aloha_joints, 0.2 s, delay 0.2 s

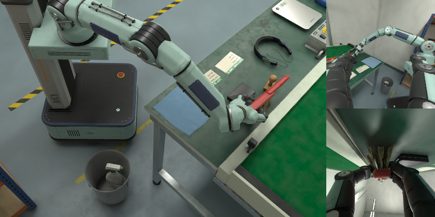R joints 35 61 -5 57 36 65 134, 785 -470 795, 58 57 -58, -71 71 -2, 18, tips 0 -24 175, 15 11 176, -15 23 178. L joints 11 41 3 96 24 104 -64, 555 56 1068, -21 -98 -7, -95 19 25, 152, tips 0 92 177, 15 -91 178, -15 -91 178. Torso joints 469. Camera 367 -1194 1848, 4 56 -83, 100 -1 4
[0.200, 0.712, 0.049, 1.681, 0.422, 1.810, -1.116, 1.00, 0.000, 0.092, 0.177, 0.015, -0.091, 0.178, -0.015, -0.091, 0.178, 0.604, 1.070, -0.082, 0.993, 0.632, 1.140, 2.334, 0.12, 0.000, -0.024, 0.175, 0.015, 0.011, 0.176, -0.015, 0.023, 0.178, 0.469]

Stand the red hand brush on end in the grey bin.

[0.200, 0.711, 0.049, 1.683, 0.422, 1.810, -1.117, 1.00, 0.000, 0.092, 0.177, 0.015, -0.091, 0.178, -0.015, -0.091, 0.178, 0.566, 0.959, -0.106, 1.047, 0.610, 1.174, 2.383, 0.02, 0.000, -0.002, 0.165, 0.015, -0.004, 0.169, -0.015, 0.000, 0.169, 0.469]
